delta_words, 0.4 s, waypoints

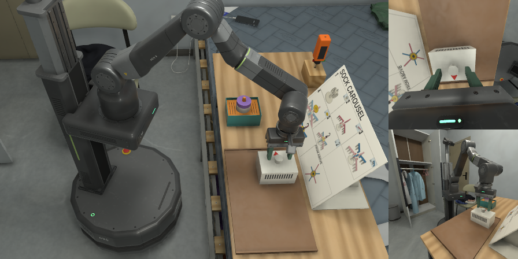R 288 1010 762, 0 100 0, -100 0 -4, 58. Base. Camera 1448, 0 76 66, 100 0 0

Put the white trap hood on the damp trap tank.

R down 13 away 1 cw 1 close 40 B500500500
